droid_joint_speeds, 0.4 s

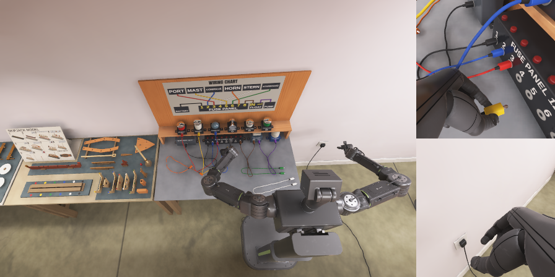R joints 87 78 -117 97 34 -39 138, 540 -474 96, 49 32 -81, 37 -92 -14, 12, tips 13 22 105, 13 57 106, 5 36 62, -9 33 56, -18 33 50. L joints 51 57 -72 95 38 -67 152, 575 331 59, 53 -37 -76, -3 -91 42, 3, tips 13 -28 104, 13 -49 106, 6 -38 53, -9 -36 47, -18 -35 43. Torso joints 754. Base. Camera -172 394 1538, 50 5 -87, -2 -100 -6

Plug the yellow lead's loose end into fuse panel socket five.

[0.00, 0.00, 0.00, 0.00, 0.00, 0.00, 0.00, 0.85, 0.000, 0.000, 0.000, 0.000, 0.000, 0.000, 0.000, 0.000, 0.000, 0.000, 0.000, 0.000, 0.000, 0.000, 0.000, 0.03, -0.19, 0.03, -0.34, 0.02, 0.09, -0.13, 1.00, -0.004, 0.002, 0.002, 0.000, 0.000, 0.000, 0.000, 0.000, 0.000, 0.000, 0.000, 0.000, -0.001, -0.002, -0.001, 0.000, 0.000, 0.000, 0.000]
